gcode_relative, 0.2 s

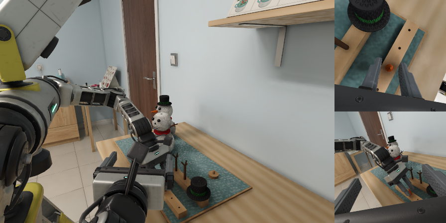R 285 -179 270, 41 91 -7, 91 -41 -5, 110. L 396 -18 55, 22 -47 -85, -91 -42 0, 31. Base. Camera 205 -544 498, 35 89 -31, 93 -37 -2

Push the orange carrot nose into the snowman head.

T2 G91 G1 X0.0 Y-0.5 Z-6.4 A0.0 B0.0 C0.2 S31.1
